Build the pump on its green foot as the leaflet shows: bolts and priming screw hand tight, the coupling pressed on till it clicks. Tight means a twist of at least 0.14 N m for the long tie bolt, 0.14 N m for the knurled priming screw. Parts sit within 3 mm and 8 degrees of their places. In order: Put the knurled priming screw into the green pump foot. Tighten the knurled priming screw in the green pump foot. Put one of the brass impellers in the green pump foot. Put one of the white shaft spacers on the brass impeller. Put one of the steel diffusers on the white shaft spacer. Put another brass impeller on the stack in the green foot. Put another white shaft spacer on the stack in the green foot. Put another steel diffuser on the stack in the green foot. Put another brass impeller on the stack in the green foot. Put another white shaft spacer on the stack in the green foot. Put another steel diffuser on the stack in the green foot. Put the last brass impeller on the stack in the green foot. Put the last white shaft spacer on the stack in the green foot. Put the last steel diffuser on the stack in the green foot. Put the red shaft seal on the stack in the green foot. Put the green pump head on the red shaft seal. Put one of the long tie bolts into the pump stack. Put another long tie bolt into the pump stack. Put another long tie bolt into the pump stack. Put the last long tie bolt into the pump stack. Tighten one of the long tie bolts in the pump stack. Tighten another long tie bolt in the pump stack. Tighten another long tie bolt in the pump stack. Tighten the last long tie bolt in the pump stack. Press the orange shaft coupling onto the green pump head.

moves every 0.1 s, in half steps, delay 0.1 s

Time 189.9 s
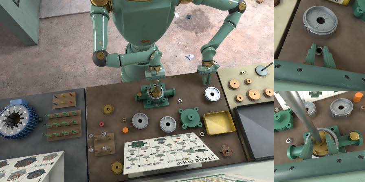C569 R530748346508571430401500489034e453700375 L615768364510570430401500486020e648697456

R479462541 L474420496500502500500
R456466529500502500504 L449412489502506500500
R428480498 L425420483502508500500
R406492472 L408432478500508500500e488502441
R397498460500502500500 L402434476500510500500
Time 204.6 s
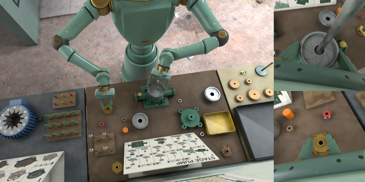C569 R455766322504571429400500494038e397699399 L527746345473571435407500537096e611695400

R500512502500502500500 L500508502498502498500
R500506500 L500508502
R500502500 L500504504500500500500
hold
hold
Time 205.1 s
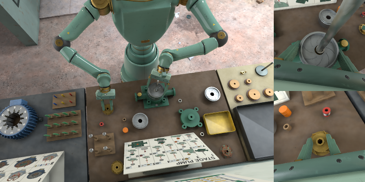C569 R455768322504571429400500495038e397700399 L527748345474571434407501538096e611696401

hold
R500500502500500500462 L500500502500500502514
hold
hold
hold
R500492502 L502494506
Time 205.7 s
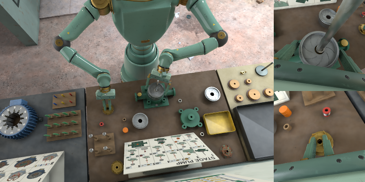C569 R455768322504570429400500495019e397700399 L527748345473570434407500538110e611696401

R500476502 L507482518
R506448502e494472498 L514466533
R519422509 L525448551
R537410518500498500500 L543448549500504500500
R558416526 L568464528502508500500
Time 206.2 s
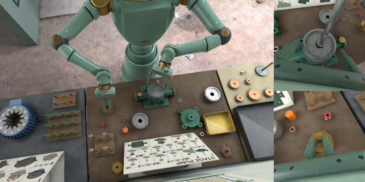C569 R457757323504571429400500495019e396694398 L531740353473570434408500538110e619691405

R574426531500498500500 L588482505502510500460
R580430533500498500500 L599494488500512500460
R580430535500496500500 L601506480500514500460
R580430537e545472457 L596520472500516500460
R580432537500496500500e555468454 L584538461500516500463
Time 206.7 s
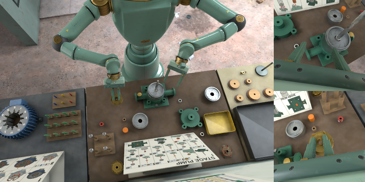C569 R476738332506571430400500492019e404689390 L555738351466571438412500548055e637687423

R582432535e561466454 L563558450500516500500
R580434535500498500500e567462456 L541570447500514500500
R580432535500498500500e572456459 L521572451500514498500
R580432535500496500500e574450465 L511560459500510498500
R580430535e576446469 L506542472498506500500
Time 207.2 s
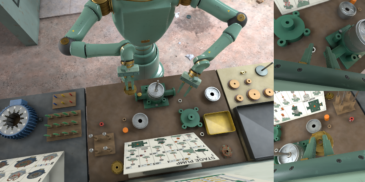C569 R497721341507571430401500489019e421678379 L567754338458571443419500559033e634690420

R576434535500496498500e573444477 L503524486498504500500
R572440534 L500510496
R558450526498498500500
R537466520
R521480511500498500500
